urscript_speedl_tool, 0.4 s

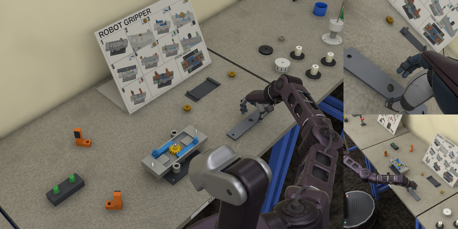R 270 1012 1040, 0 100 0, -71 0 71, 49, tips 12 9 105, 20 70 105, 5 70 105, -8 34 56, -18 33 50. Base. Camera 1046, 0 70 72, 100 0 0

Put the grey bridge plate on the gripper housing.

speedl(in_tool([0.001, -0.001, 0.010, 0.00, 0.00, 0.00]), a=5)
rq_move(101)
set_thumb([0.000, 0.000, 0.000])
set_index([0.000, 0.000, 0.000])
set_middle([0.000, 0.000, 0.000])
set_ring([0.000, 0.000, 0.000])
set_little([0.000, 0.000, 0.000])
set_base([0.000, 0.000, 0.000])
